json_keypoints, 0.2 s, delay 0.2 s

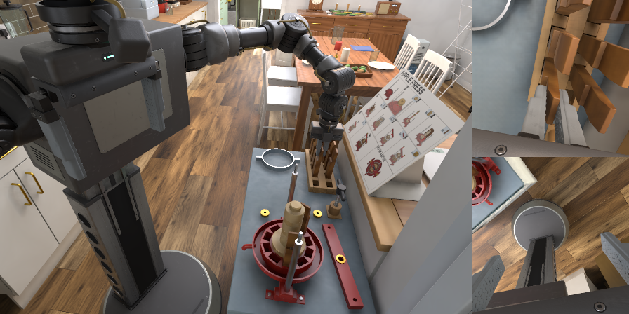R 341 -183 1316, 0 0 -100, 0 -100 0, 110. L 440 550 900, 0 0 -100, 91 41 0, 11. Base. Camera 607 -345 1502, -42 68 -60, 85 53 1
{"right": {"points": [340.8, -183.1, 1436.0, 341.0, -117.8, 1316.1, 340.9, -247.8, 1315.8]}, "left": {"points": [439.1, 550.6, 1019.6, 453.7, 556.8, 899.6, 425.4, 544.1, 899.5]}, "base": [0.0, 0.0, 0.000]}

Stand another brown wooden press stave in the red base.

{"right": {"points": [340.9, -183.3, 1436.0, 341.1, -118.0, 1316.1, 341.1, -248.0, 1315.8]}, "left": {"points": [439.7, 550.1, 1037.6, 449.4, 554.0, 917.7, 431.1, 545.9, 917.6]}}
